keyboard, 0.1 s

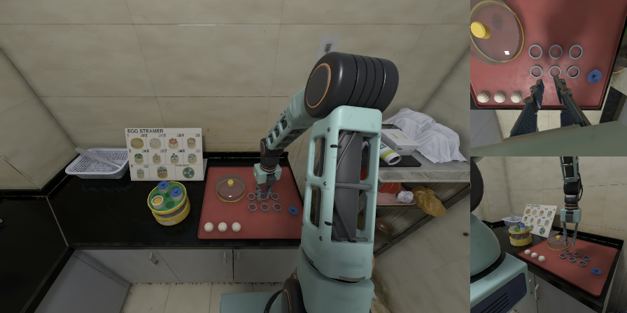R 127 647 476, 0 100 0, 96 0 27, 27. Base. Camera 764, 0 66 75, 100 0 0

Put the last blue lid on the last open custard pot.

> d22 f7 s1
